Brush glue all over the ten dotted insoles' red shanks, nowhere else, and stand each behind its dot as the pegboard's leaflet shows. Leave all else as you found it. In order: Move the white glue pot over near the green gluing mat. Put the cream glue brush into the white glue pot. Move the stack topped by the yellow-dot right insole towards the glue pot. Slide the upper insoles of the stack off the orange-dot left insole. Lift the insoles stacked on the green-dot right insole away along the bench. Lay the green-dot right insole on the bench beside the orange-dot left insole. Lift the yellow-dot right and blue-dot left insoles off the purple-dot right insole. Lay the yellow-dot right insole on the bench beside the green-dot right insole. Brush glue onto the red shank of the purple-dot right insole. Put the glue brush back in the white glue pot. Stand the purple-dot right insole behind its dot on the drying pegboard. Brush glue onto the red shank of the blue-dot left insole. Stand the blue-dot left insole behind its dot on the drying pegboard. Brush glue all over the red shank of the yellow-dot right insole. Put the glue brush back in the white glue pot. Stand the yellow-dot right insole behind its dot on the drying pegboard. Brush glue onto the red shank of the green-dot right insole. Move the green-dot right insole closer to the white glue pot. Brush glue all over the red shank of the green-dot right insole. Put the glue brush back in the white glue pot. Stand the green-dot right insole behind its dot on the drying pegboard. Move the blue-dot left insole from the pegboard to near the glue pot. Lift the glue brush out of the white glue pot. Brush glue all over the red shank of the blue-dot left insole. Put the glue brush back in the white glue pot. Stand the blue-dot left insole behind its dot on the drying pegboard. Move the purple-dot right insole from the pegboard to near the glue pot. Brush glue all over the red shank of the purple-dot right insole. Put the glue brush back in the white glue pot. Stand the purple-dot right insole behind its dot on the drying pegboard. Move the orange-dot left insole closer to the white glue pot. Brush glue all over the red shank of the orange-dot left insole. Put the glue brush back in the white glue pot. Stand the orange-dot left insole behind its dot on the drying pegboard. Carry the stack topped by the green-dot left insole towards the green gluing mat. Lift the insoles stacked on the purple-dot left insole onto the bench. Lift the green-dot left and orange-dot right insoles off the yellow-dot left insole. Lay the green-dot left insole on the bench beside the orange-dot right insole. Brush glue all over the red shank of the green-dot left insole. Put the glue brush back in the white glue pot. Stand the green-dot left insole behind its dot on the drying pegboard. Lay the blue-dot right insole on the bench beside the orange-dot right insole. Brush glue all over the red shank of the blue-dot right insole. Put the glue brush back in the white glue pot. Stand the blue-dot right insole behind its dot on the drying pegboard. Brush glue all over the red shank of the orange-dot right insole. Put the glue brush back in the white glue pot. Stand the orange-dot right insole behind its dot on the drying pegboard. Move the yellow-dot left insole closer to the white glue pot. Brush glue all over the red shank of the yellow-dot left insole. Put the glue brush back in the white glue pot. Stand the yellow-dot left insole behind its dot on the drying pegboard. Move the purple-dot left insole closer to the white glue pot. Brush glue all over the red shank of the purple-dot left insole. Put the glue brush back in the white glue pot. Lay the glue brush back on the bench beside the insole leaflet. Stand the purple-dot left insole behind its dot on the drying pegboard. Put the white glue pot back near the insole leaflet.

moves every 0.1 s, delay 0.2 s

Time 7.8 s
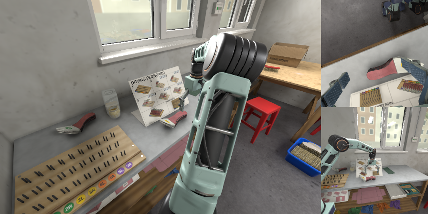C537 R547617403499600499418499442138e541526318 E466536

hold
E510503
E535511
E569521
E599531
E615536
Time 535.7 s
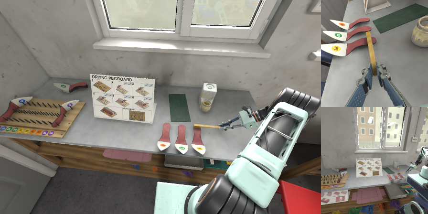C549 R602684364424565504509505599013e606576316 E506549

R497505477512500499500
R498505482511500498500
R498504484509500498500
R498504484506500498500
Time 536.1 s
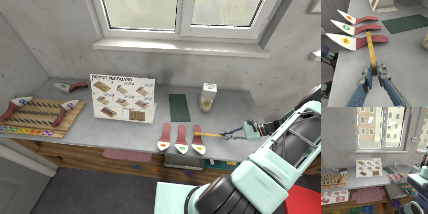C549 R599684348426564519509481598013e612566305 E506549

R498504484503500498500
R499503485498500499500
R500502487493500500500
R500499495490499501500
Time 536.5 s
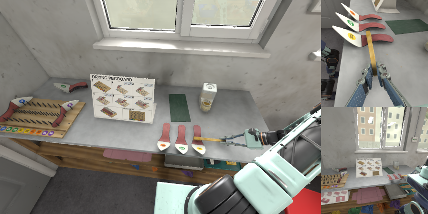C549 R599686341428564526509471595013e615563299 E506549

R500494508489499502500
R501491522488500502500
R504492533486500502500
R505495537486500502500
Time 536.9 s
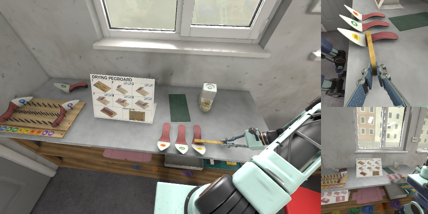C549 R599685339427566517509483598013e612563303 E506549

R504499535486500502500
R504502529487501501500
R503504524488501500500
R502504521489500500500
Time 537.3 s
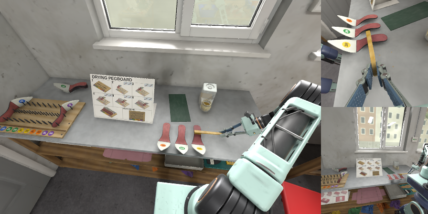C549 R601683354425567502508506600013e606572315 E506549

R502504518493500500500
R502504517497500500500
R502504516499501500500
R502504516501501499500
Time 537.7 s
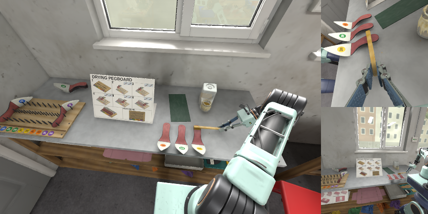C549 R602685363426566491508522597013e603585321 E506549

R502504515503500499500
R501501508506500499500
R500494494510500499500
R499489477513500499500
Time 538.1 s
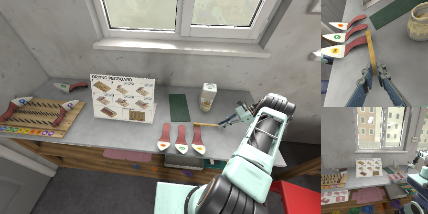C549 R602686370426567492508521597013e602593323 E506549

R496489462514500498500
R494494456514500498500
R494500462514500498500
R495504472514499499500
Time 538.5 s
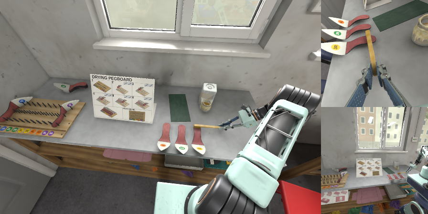C549 R602684364427568503509506599013e605574317 E506549

R497505478512499499500e510489481
R498505481511499498500e509492483
R498504483509500498500e509494483
R498504484506500499500e508496485
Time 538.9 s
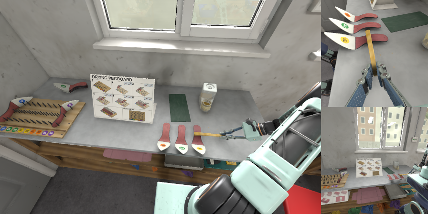C549 R600684348429568519509481598013e610563306 E506549

R498504484503500499500e505496490
R499504486499500499500e501497497
R499503488493500500500
R500499494489500501500
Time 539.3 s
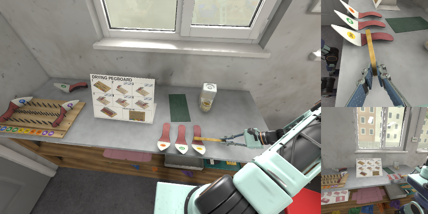C549 R599686341431567526508471595013e613561300 E506549

R500493508489500502500
R502490522488500502500
R504492533487500502500
R505495537486499501500
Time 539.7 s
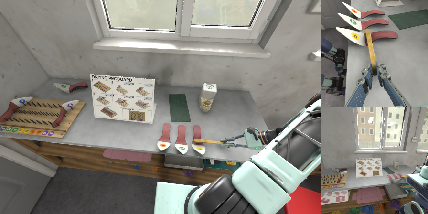C549 R599685339430569518509484598013e610560304 E506549

R504499533486500501500
R502501525489501501500
R501502512495501500500
hold
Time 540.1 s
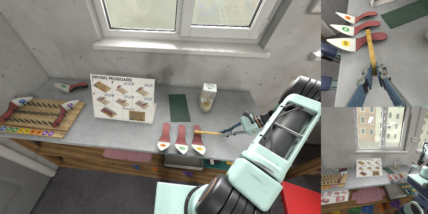C549 R601683354429570502508506600013e604568316 E506549

hold
hold
hold
hold
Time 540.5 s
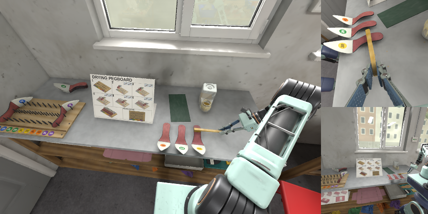C549 R601683357429570499509510599013e603571318 E506549

R501499500
hold
hold
hold
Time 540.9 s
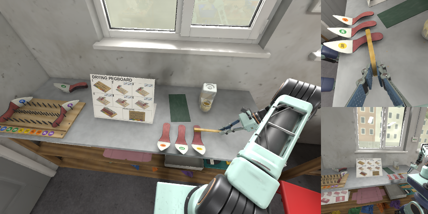C549 R601683357429570499509510599013e603571318 E506549

R501502509495500501500
R502504518490500501500
R502505520491500500500
R502504518495500500500
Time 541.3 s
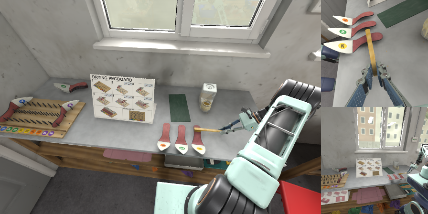C549 R601683359429570498509513599013e603574319 E506549

R503504517498500500500
R502504516
R501504515502500499500
R501502512504500499500
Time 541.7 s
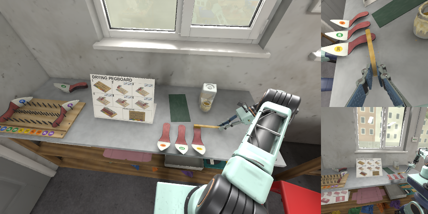C549 R602685366429569490508522597013e601586323 E506549

R501496500508501499500
R499491484513501498500
R496489467515500498500
R495491457514500498500
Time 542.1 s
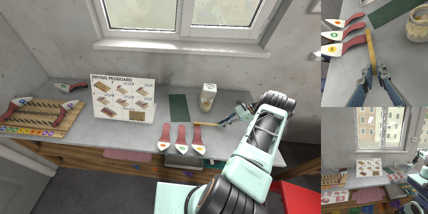C549 R603686370429570494509516598013e601586322 E506549

R495497459514500499500
R495503466514499498500
R496506476512499498500
R497505481511499499500
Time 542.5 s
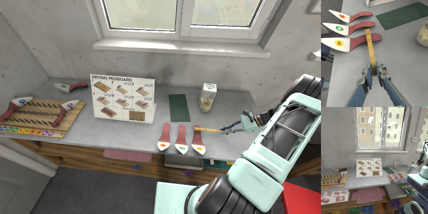C549 R601682356431572510510496599013e605563312 E506549

R498504483510500499500
R498504483508500498500
R498504484
R499504485
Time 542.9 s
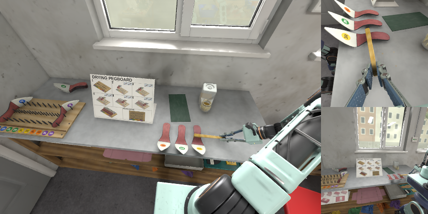C549 R599685345433570524509475596013e611559302 E506549

R500503487495500500500
R499502490491500501500
R499496503489500501500
R501491516488500501500
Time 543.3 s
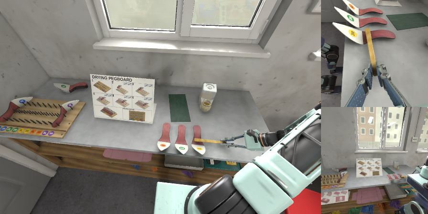C549 R599686338434571525509474596013e612558299 E506549

R503490529487499501500
R504492537486500502500
R505497536486500502500
R504501532486500501500
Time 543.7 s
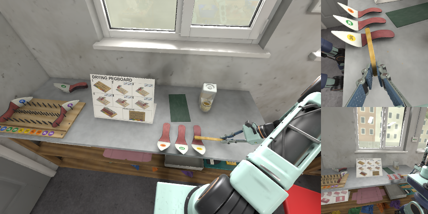C549 R600683344433573512509492599013e606559309 E506549

R504504527487501501500
R503505522489501500500
R502504519492500500500
R502504517495500500500
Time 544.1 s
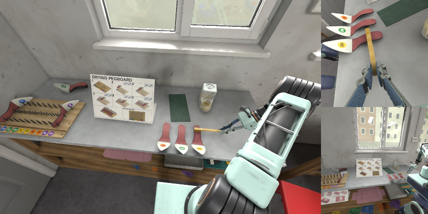C549 R601683359432573495508514599013e601572320 E506549

R502504516498500499500
R502504516
R502504516502500499500
R501503513504500500500
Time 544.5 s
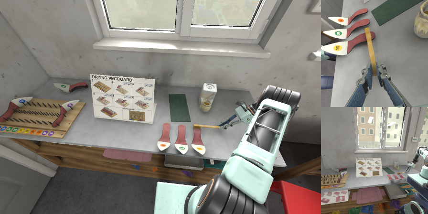C549 R602685366432572489508523597013e599583324 E506549

R501496499509501499500
R499490483513501499500
R496488466515500498500
R494492457514500498500
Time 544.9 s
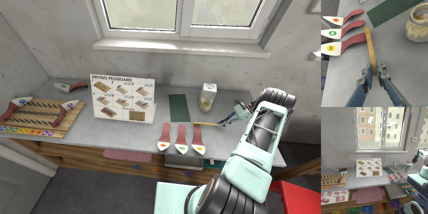C549 R602686370433574493508516598013e599583323 E506549

R494498459514500498500
R495503467514499499500e511478475
R497505476512499499500
R497505481511499499500
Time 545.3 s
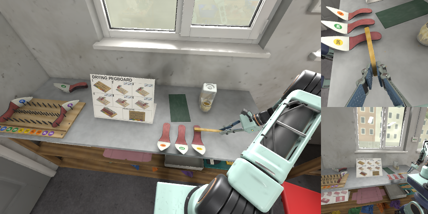C549 R601682354435575512510493599013e604560312 E506549

R497504482510500498500
R498504483508500498500
R498504484504500499500
R499505485500500500500
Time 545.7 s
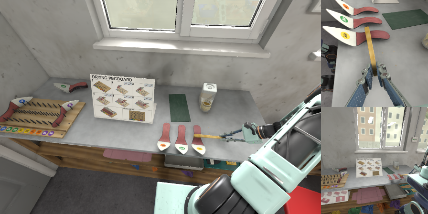C549 R599684345437573525509475596013e609556303 E506549

R499504487495500500500
R500501490491500501500
R500495503489500501500
R501490517488499501500
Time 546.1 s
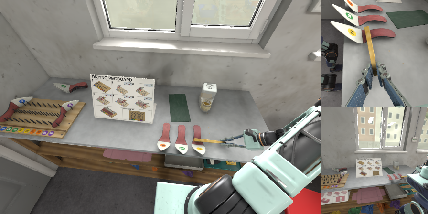C549 R599686338438574526509474596013e610555300 E506549

R502490530487499501500
R504493536486500502500
R505497536486500502500
R505502532486500501500
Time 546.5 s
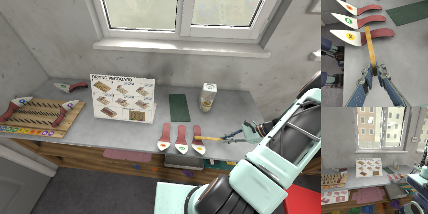C549 R600683344437576512509492599013e604556309 E506549

R503504527487501500500
R503504522488501500500
R502504519492500500500
R502504517495500500500
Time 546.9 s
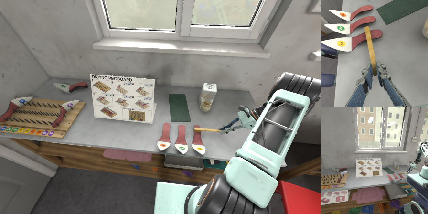C549 R601683359435576495508514599013e598569321 E506549

R502504517
R502504516
R502504515502500499500
R501503512504500499500
